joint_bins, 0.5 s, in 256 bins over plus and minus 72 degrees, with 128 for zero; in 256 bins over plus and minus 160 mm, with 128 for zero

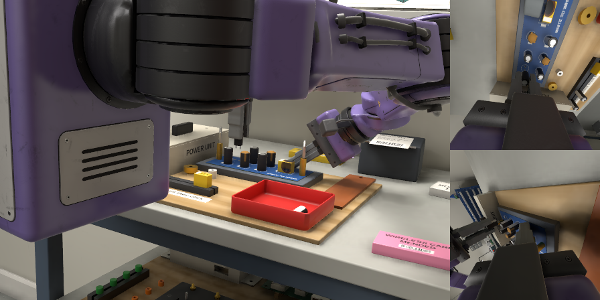R joints 89 26 71 59 -6 -70 21, 610 -42 39, -8 78 -62, 7 -62 -78, 0. L joints 112 14 58 70 -34 -89 -12, 588 78 84, 1 0 -100, -99 -11 -1, 16. Torso joints 680. Base. Camera -258 -519 288, 78 58 -23, 61 -79 5

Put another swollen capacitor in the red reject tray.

128 128 128 127 128 128 128 0 125 127 126 128 125 133 126 1 128 128 128 128
